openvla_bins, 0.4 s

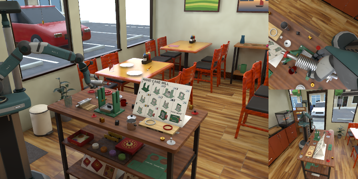R -286 -52 1869, 66 30 69, -25 95 -18, 37, tips 11 24 123, 25 76 126, 7 77 126. Base. Camera 878, -2 -93 -36

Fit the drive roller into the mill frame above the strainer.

139 124 130 130 132 132 61 128 128 128 128 128 128 128 128 128 128 128 128
